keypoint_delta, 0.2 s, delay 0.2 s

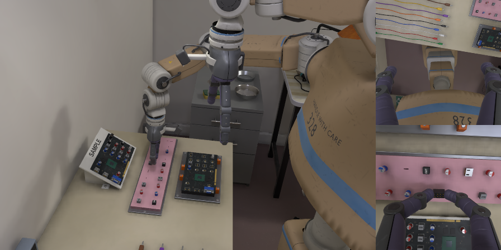R -68 785 1008, 0 100 0, -10 0 -99, 13, tips 0 -14 146, 0 15 146. L 80 378 630, 0 100 0, -11 0 99, 126, tips 0 75 146, 0 -74 147. Base. Camera 848, 3 54 84, 100 -6 0

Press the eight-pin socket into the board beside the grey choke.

R580499550499500488501500513t500515493i500478489 L500500501 B500500500
